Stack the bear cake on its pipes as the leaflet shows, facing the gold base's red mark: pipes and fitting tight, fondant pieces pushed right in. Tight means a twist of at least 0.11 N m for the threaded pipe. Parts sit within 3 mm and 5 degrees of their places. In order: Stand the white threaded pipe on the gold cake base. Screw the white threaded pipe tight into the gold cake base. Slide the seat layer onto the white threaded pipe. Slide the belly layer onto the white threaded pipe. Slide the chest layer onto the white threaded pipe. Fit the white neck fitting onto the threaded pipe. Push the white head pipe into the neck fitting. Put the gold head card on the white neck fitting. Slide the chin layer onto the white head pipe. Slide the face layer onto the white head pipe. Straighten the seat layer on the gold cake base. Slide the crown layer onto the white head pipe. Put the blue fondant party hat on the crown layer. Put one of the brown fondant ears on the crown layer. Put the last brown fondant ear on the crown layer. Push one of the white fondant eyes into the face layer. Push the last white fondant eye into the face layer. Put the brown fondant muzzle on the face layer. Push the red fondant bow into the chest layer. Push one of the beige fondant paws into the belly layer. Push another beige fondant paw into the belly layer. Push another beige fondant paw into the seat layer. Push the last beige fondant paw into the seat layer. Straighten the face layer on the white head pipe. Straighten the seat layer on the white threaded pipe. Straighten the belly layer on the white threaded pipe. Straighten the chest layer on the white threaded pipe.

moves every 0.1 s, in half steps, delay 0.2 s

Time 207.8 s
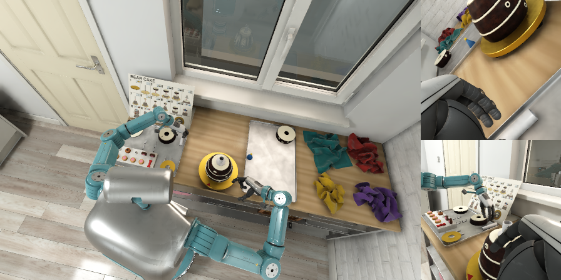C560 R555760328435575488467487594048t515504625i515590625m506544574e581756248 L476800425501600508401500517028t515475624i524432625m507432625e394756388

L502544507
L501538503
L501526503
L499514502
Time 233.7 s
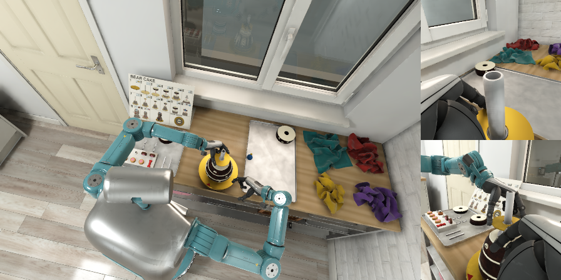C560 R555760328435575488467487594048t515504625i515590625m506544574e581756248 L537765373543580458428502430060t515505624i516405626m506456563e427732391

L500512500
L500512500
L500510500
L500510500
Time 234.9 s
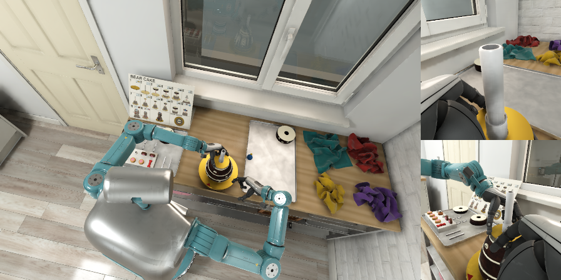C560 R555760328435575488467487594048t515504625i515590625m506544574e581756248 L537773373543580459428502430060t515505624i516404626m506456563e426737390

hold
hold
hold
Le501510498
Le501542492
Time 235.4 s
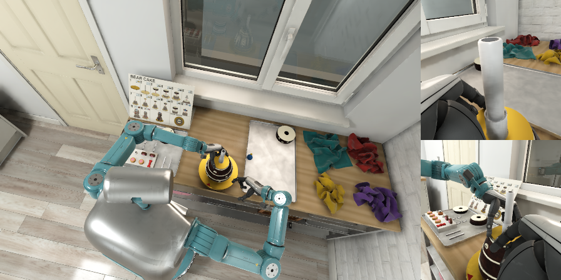C560 R555760328435575488467487594048t515504625i515590625m506544574e581756248 L537774373543580459428502430060t515505624i516404626m506456563e426738390

Le504570484
Le506578477
Le511576470
Le515574463
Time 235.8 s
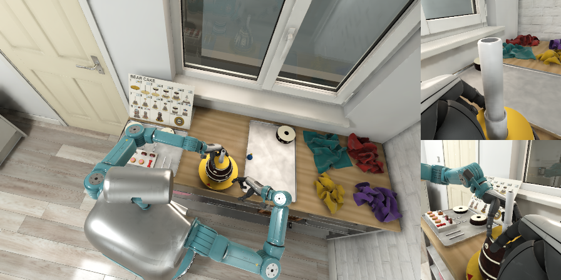C560 R555760328435575488467487594048t515504625i515590625m506544574e581756248 L537773373543580458428502430060t515505624i516404626m506456563e427746389

Le519572458
Le523566453
L502500501e527562448
Le531554443
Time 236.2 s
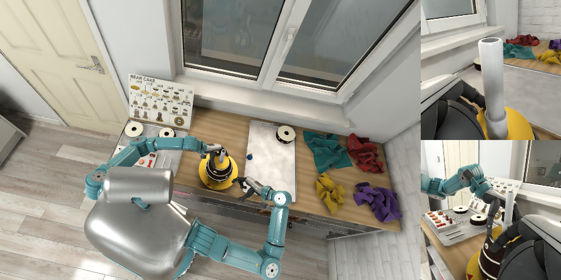C560 R555760328435576488467487594048t515504625i515590625m506544574e581756248 L537773373543580458428502431060t515505624i516404626m506456563e430762381

L500502500e521536459
Le508514484
hold
hold
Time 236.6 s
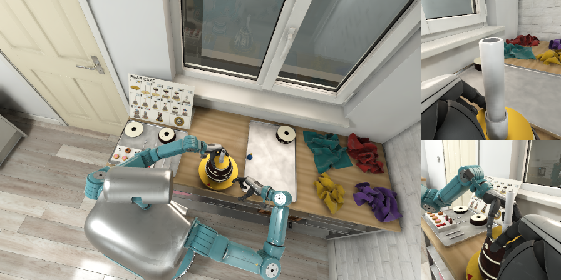C560 R555760328436576488467487594048t515504625i515590625m506544574e581756248 L537774373543580458428502431060t515505624i516404626m506456563e435773371

hold
Lt501496501i500504501
Lt500499500i500501500
Lt500501500i500499500
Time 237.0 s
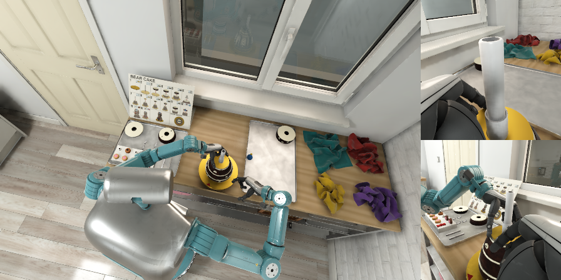C560 R555760328435575488467487594048t515504625i515590625m506544574e581756248 L537774373543580458428502431060t515505624i516404626m506456563e435773370

Lt500501500i500499500
Lt500502500i500498500
Lt500502500i500498500
Lt500506499i500495499m500500502
Li500494498m500501506
Lm500502507
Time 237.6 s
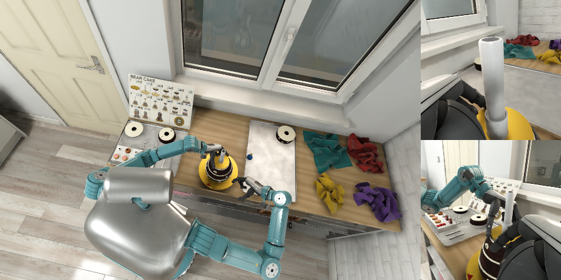C560 R555760328435575488467487594048t515504625i515590625m506544574e581756248 L537774373543580458428502431065t515508624i516401626m506456563e435773370

Li500496499m500501507
Rt500501499i500495500 L499498502m500500505
Rt500506499i500493500 L494490504
Rt500510499 L490480509t501492501i500504501m500499502e491482520
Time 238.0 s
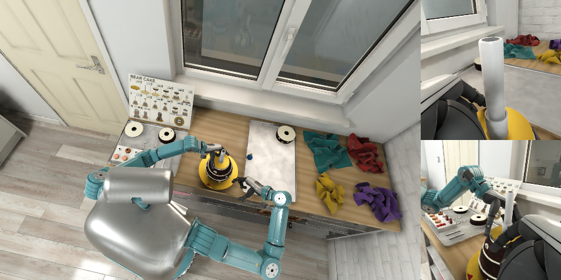C560 R555760328435575488467487594048t515504625i515590625m506544574e581756248 L537774373543580458428502431071t515512623i515396624m506457571e435773370

Rt500505500i500494500 L483466517t501486501i500510501e483468534
Rt500505500i500495500 L478460520t500484501i499514501e480464538
Ri500496500m500500499 L482468515t500487500i500513500e484474526
Rt500507500i500493500m500500497 L490480509t500487500i500512500
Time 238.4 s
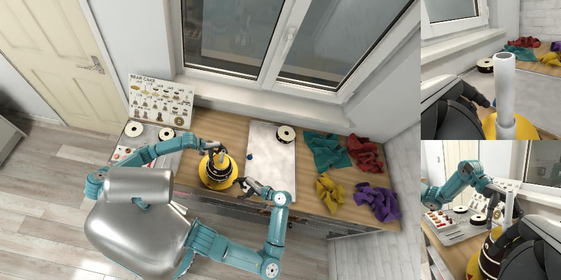C560 R555760328435575488467487594035t515512624i515581625m506544574e581756248 L534767376543580459428503430054t516500624i515405625m506456574e432768376

Rt500499500i499500500m499500500 L496490505t500498500i500501500
Rt500504500i500496500m499500500 Lt500494500i500505500m500500499
Rt500498500i500503500m500500502 Lt500498500m500500501
Lt500496500i500505500
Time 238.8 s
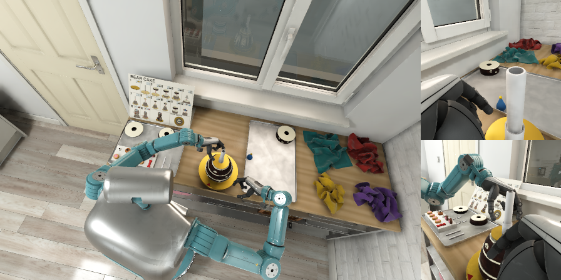C560 R555760328435575488467487594030t515515624i515577625m506543573e581756248 L532764377543580458428502431041t515491624i515413625m506456574e431766378

Lt499500500i500501500m500500501
Lt500496500i500505500m500500498
Lt500498500i500503500m500500499
Lt500498500i500503500 B500507500
Li499500500m500500501 B501520500
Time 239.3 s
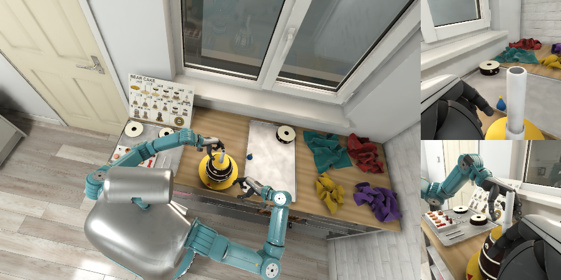C560 R555760328435575488467487594032t515514624i515579625m506544574e581756248 L532764377543580458428502431035t515488624i515419625m506456574e431766378

Li500499500 B502534500
B503546500
B503553500
B503557500
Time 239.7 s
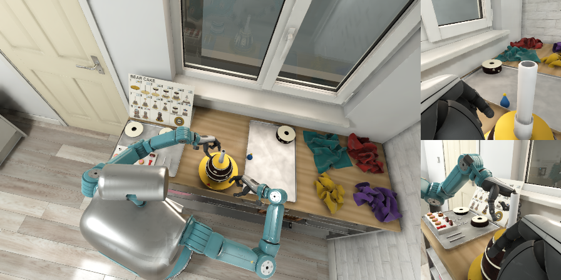C560 R545760333435575488467486594032t515514624i515579625m506544574e568756255 L523764382543580458428502431032t515486624i515421625m506456574e419766384

B503556501
Li500501500 B503551501
B502541500
B501529500
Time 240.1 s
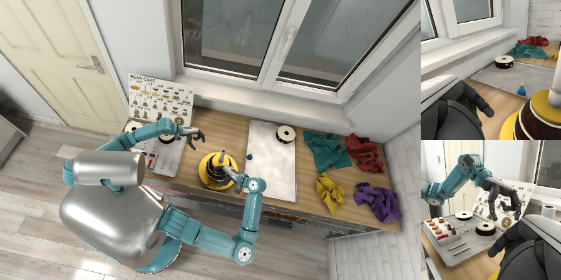C560 R525760344435575488467487593032t515514624i515579625m506544574e551756264 L503764393543580458428502430033t515486624i515420625m506456574e402766393

B501515500
hold
hold
hold
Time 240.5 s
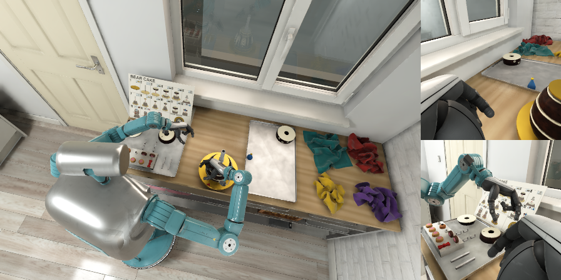C560 R512760351436576488467487593032t515514624i515579625m506544574e539756271 L490764399543580458428503430032t515486624i515421625m506456574e389766400

hold
hold
hold
hold
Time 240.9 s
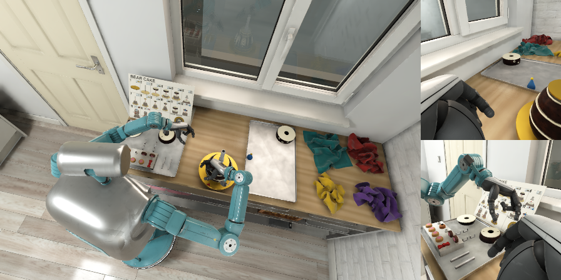C560 R513760350436576488467487593032t515514624i515579625m506544574e539756270 L491764399543580458428502430032t515486624i515421625m506456574e390766400

R488506510499502502500 L483506505498498499500
R472512524499504502500 L466512513499494497500e457510512
R454522541497508503500 L441522523498490495500e427518514
R438530554496510505500 L420530529496488492500e411536500
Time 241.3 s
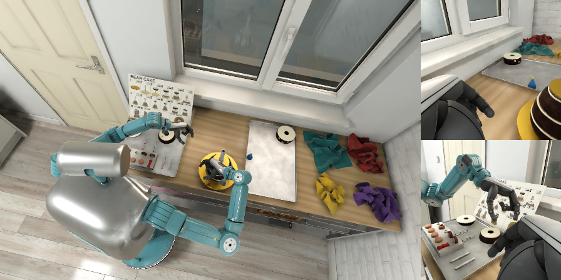C560 R512761352435575489468487594032t515514624i515579625m506544574e539756271 L489765400544580458429502430032t515486624i515421625m506456574e389766400

R423536566497512508500 L403536533494484492500e397548485
R416538574497514508500 L395538539493482491500
R414538573497514508500 L392538540494484492500
R415538572497514508500 L395538539494484492500
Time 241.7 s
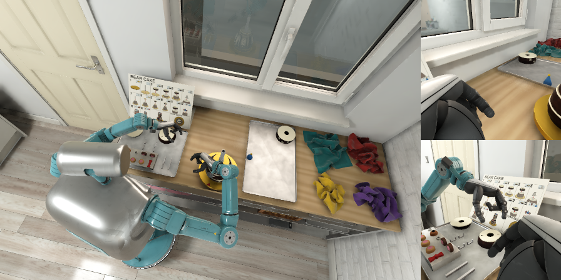C560 R495769366431571492477488597032t515514624i515579625m506544574e538763280 L468773408554575462439504421032t515486624i515421625m506456574e364775399

R414538575495514507500 L393538538494484492500
R410540578495514507500 L388540541494482492500
R408542580497514508500 L385540542494482492500
R408542580498514506500e441554575 L388540541494482492500
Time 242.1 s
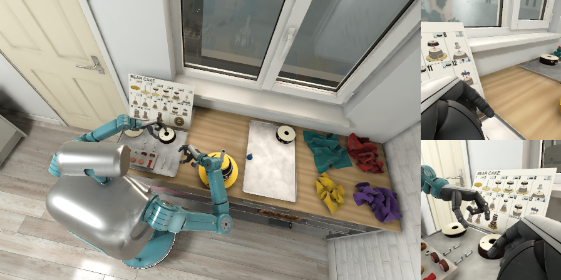C560 R476777382426567496486491599032t515514624i515579625m506544574e532773295 L445781416563570467450505414032t515486624i515421625m506456574e338779390

R411538577498514506500e436550573 L392538540494482492500
R414538573495514507500e432542565 L395538539494484494500
R414540575495514507500 L393538538494482492500
R410542578495514507500 L390540539494482492500
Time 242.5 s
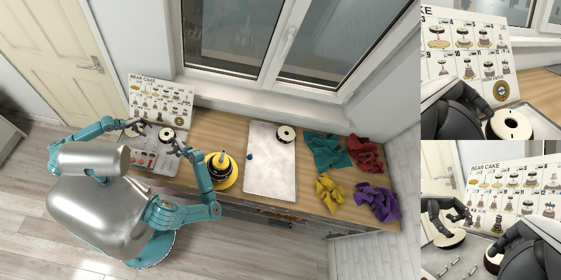C560 R457785399423563501496493600033t515514624i515579625m506544574e519783310 L421789425571564473461503408032t515486624i515421625m506456574e316773379

R411540577497514508500 L390540539494482492500
R414538573498514506500 L397538540494482492500
R414540575496514505500e432504559 L400536536494484492500
R411542577495516507500e428496559 L404534536494484494500
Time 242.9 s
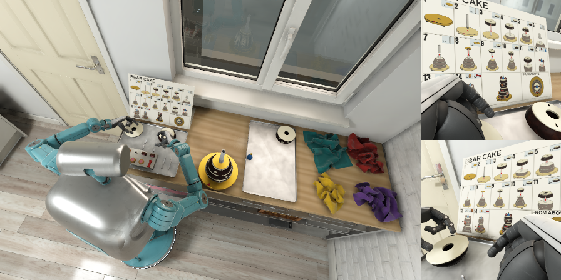C560 R438793415420559507505496600033t515514624i515579625m506544574e502789323 L398797434579559480474502403032t515486624i515421625m506456574e302760371

R416540574495514507500 L429526526496488494500
R424534564498512506500 L457516514
R443528547499510504500e445488536 L481506506500498500500
R463520533497508503500e473484529 L495502502500498500500
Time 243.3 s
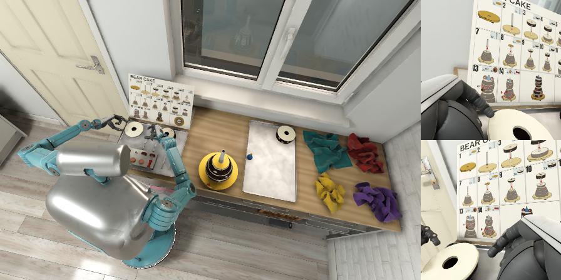C560 R422799429418556511513499599033t515514624i515579625m506544574e491787333 L384802440583555485483500402032t515486624i515421625m506456574e300761365

R483510517e488490517
R494504504500502500500e494498504
hold
hold
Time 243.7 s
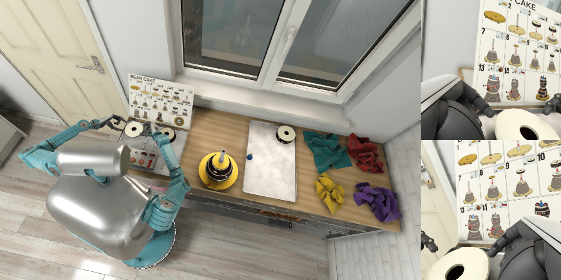C560 R415803435417555514517500599033t515514624i515579625m506544574e483785339 L382803440583554486484500401032t515486624i515421625m506456574e300763363

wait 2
R502500501 L502500501
hold
L502500501
R502500501
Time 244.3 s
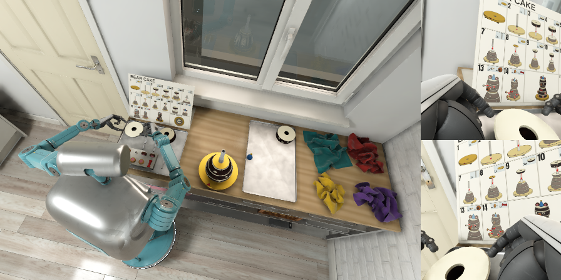C560 R415803435418555514517500598033t515514624i515579625m506544574e483785339 L383802440583554486484500401032t515486624i515421625m506456574e300763364

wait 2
R500504500 L500502500
R502508501e509494503 L500508500
R502514501e514492507 L500516500
R503522503e513492507 L502524501
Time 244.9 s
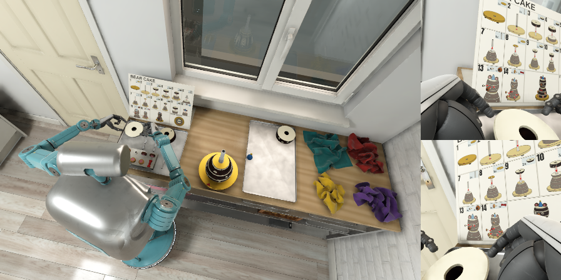C560 R415803435418555514517500598033t515514624i515579625m506544574e483785339 L383803440583554486484500401032t515486624i515421625m506456574e300763364

R499530502e508492507 L502530501
R496530501e507490509 L504530499
R491524501e503492510 L510524497
R487514502e497494509 L514514497
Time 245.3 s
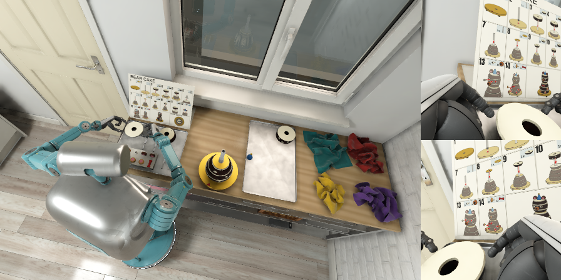C560 R415808435418555514517500599033t515514624i515579625m506544574e486782340 L383808440583554486483500401032t515486624i515421625m506456574e303768363

R484504503e495492509 L513506498
R487496502e497492509 L511496500
R493484502e505490510 L509486499
R496472501e513486511 L507472498
